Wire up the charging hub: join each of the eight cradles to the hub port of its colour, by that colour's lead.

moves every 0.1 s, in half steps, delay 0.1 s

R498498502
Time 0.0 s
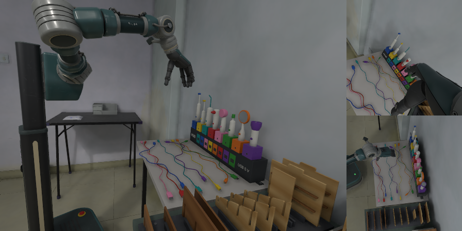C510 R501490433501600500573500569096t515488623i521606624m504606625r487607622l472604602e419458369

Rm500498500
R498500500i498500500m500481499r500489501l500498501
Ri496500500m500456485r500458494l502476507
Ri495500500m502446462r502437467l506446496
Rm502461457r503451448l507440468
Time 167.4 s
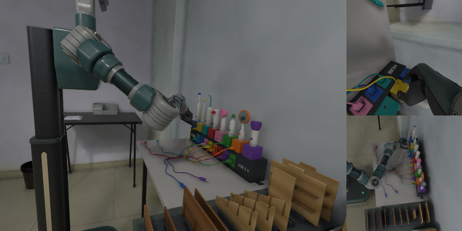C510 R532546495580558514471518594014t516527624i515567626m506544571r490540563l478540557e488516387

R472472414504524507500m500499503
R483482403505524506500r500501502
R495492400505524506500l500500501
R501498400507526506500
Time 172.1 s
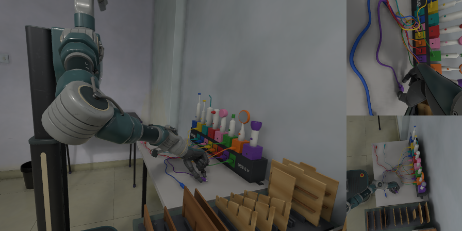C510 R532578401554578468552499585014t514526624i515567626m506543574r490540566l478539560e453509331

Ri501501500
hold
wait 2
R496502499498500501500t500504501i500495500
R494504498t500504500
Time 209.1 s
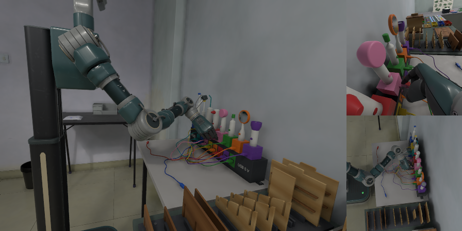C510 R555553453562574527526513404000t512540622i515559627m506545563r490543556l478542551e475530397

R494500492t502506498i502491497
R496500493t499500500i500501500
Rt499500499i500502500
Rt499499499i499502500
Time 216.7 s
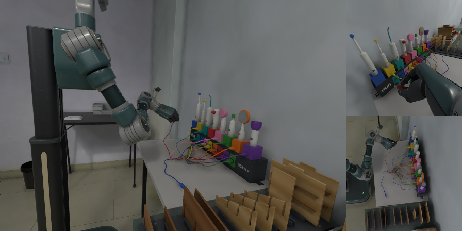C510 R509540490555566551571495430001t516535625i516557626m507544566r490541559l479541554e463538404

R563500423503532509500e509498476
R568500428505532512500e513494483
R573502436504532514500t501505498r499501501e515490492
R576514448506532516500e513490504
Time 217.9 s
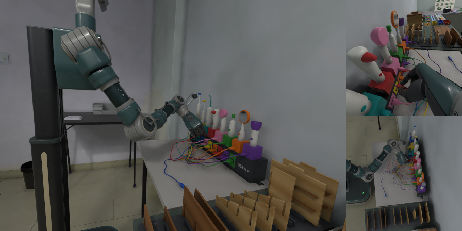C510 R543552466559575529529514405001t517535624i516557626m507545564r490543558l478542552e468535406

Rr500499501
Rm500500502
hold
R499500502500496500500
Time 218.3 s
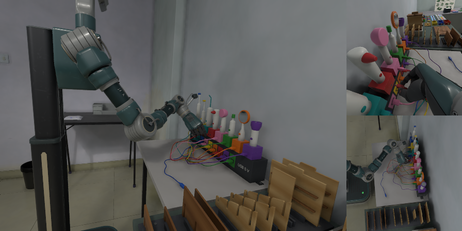C510 R544552465559575529529514405001t517535625i516557626m507544566r490542558l479541553e468535406

R506502502499488502500t500506498i501494498r500500501
R510502503499488504500
R510500503
R509498505500498500500
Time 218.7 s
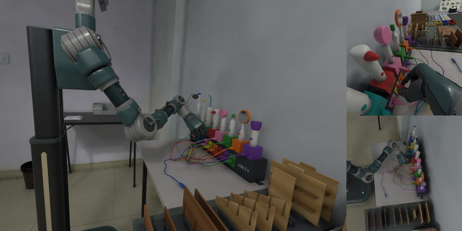C510 R545553466556576532535514407001t517535624i516557625m507545566r490542559l479541553e469534405

R507498504
R505498504
hold
R499500502t500507498i501493498m500500499r500500499
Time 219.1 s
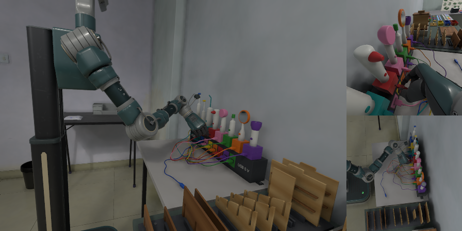C510 R547553466556576533535514407001t517535624i516557625m507545566r490542559l479541553e470534406

Rt501508498i502491498m500500498r500501498l500501499
Rt501509497i502490497
Rt501511497i502489496m500500498r500501498l500501498
R501498502t502518493i503481492r500500499l500500499
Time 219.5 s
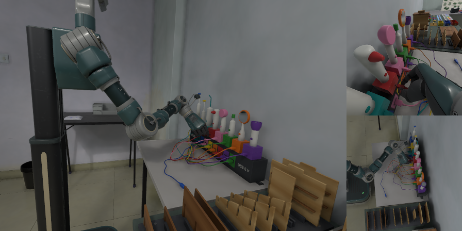C510 R547553466556576533535514407000t517535624i516557626m507545565r490542557l478541552e470534406

R505498506t503527488i505473486
R507500506500502500500t503528487i505472486
R508500509500504500500r499501499
R510500509501504498500t504527488
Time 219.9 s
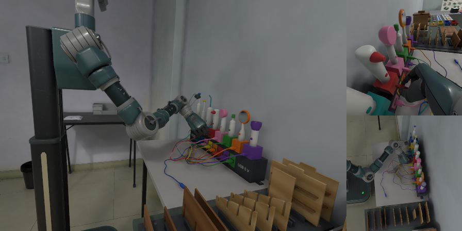C510 R547553467556577532534514407000t516537624i516556625m507545564r490542557l478541551e470533407

R509500511501504498500m500500499
R511500512501504498500
R514500515501506498500
R516500515501506498500
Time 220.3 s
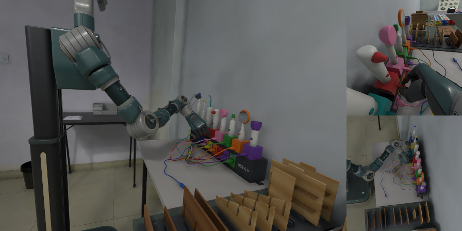C510 R548553467557576530531514406000t515537624i516557626m507545563r489543556l478541551e470533409

R512500514500506500500
R514500517501506498500t504526488i506470485
R517500520501506498500
R517502520501504498500
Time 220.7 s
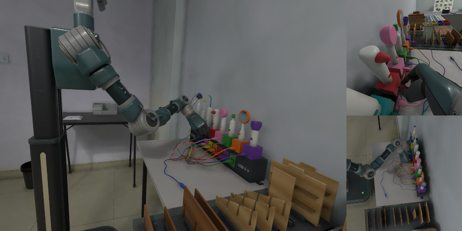C510 R549553468558577527526513404000t514538623i516558626m507545563r489543556l478541551e471531413

hold
hold
hold
R504502501t503512496i503483494
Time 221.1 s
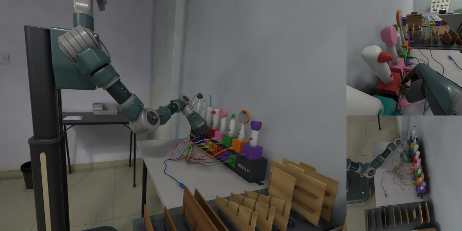C510 R550553469559577525523513404000t512541622i515560626m507545563r489543556l478541551e471530415

R497500491t501500500i500499500e501506477
R497500491t500499500i500501500
Rt500500499i500502500
Rt500500499i500502499
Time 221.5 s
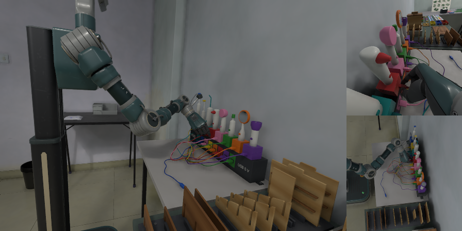C510 R549553468559576526525514404000t512537623i515561626m507545563r489543556l478541551e472531412

Rt500499500i500503500
Rt501492501i499507500m500499504r500498503l500499502
R494498498t502490501i499505499r500499503l501497503
R487490496498498499500t504490501i500502499m500498505r500498507l501498505
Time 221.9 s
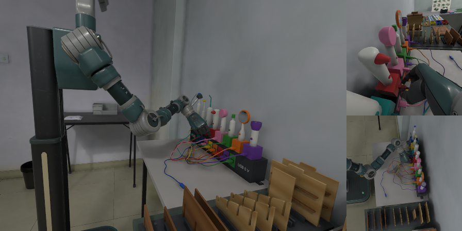C510 R549553467559576526524514404008t512532623i515566626m507544565r490542558l478541553e471532411

R478478491496496501500t502497501m499500506
R471472487487490500500t501501501r500500504l501500503
R467472484481482501500m499501504r500500502
R466474475475478501500m500500502r500500502l500500502
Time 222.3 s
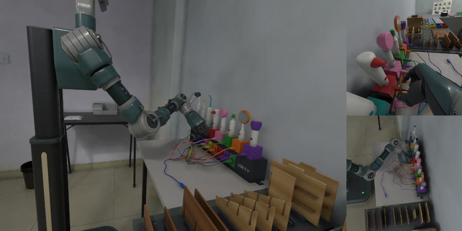C510 R545548465558578524530507405013t515527624i515567625m506543571r490541564l479539557e471533407

R464474468471476500500m500500502
R463478462470476501500m500500502e512494445
R465484458470476501500e512492441
R468490453470476501500e508490440
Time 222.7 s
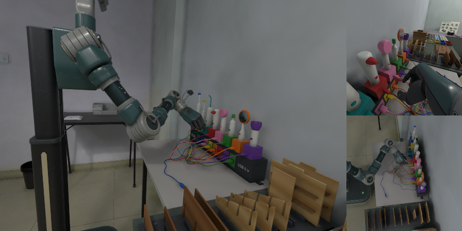C510 R537544457553583517546488412012t515527625i515567625m506543574r490541565l478539559e473532395

R471496451470478503500
R475500451470478503500
R476504449470476503500
R476506447469476505500
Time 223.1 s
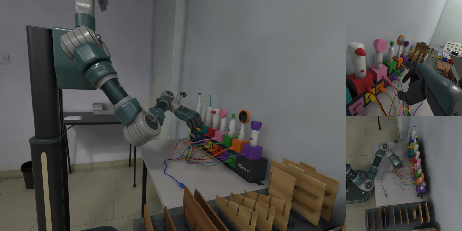C510 R531543445550587507561471426012t515527625i515567625m506543574r490541565l478539559e473530381

R479506446471478506500
R479508446471478506500e502474432
R477508445470478508500
R479506446470478508500
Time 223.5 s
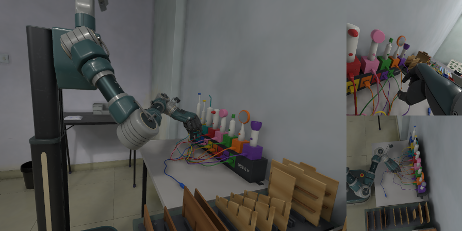C510 R527545433546589495574459446012t515527625i515567625m506543574r490541565l478539559e473524366

R479508446470478510500
R477508445470478510500
R477508445472478510500
R477508445471476512500
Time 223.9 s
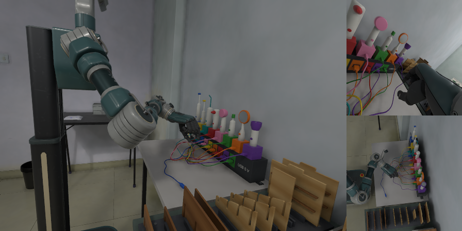C510 R522547420541589483584455469012t515527625i515567625m506543574r490541565l478539559e471517352

R477508445473476513500
R479508446473478513500e487446440
R479510446473478513500e486442443
R478510447473478513500
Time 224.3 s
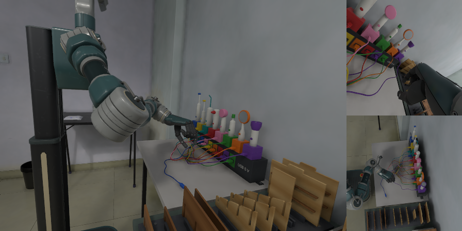C510 R518549407537588471591460494012t515527625i515567625m506543574r490541565l478539559e468507339

R478516447475476515500
R480524450474476517500
R482530455476476518500
R486538462476476516500
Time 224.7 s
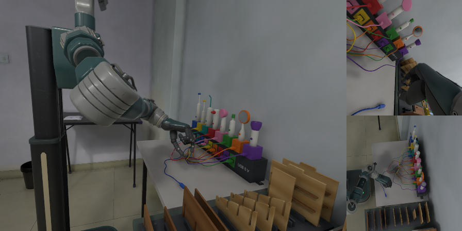C510 R514553396533585460594472517012t515527625i515567625m506543574r490541565l478539559e463496330

R489546467476476516500
R493552475476476516500
R494554484476476516500
R498548491479478515500
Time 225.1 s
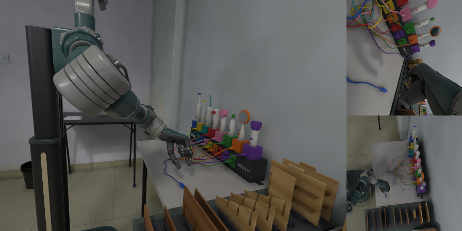C510 R512564389531581450592488538012t515527625i515567625m506543574r490541565l478539559e461494328

R499540498484482512500
R500532500492490506500
R498526499497496503500
R498514501
